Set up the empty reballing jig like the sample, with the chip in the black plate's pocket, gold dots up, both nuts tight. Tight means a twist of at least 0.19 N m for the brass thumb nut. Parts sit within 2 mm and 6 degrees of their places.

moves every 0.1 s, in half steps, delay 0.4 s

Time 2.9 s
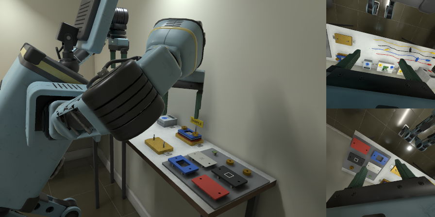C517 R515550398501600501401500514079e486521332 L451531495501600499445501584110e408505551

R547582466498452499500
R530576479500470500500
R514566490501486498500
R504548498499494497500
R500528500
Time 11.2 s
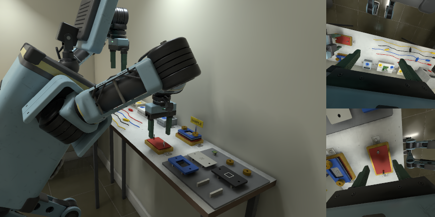C517 R500585449501600500416501445066e506511375 L451531495501600499445501584110e408505551

R587504415e488544429
R587502415e486542437
R588502416e487540446
R588502416e489538458
R588502416
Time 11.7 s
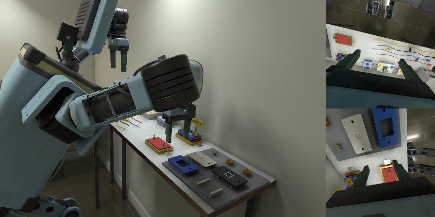C517 R518583432500600501416501445066e504518358 L452531495501600499445501584110e408505552

R585502419
R580500423
R566504437
R545508460498502499500
R523512479
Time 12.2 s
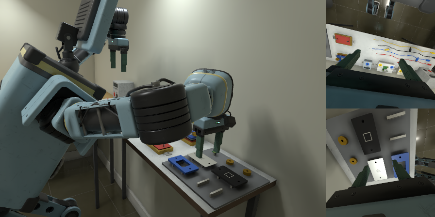C517 R542583409500600501416501445066e500529344 L451531495501600499445501584110e408505551

R509514494
R503512499
R500506500
hold
hold
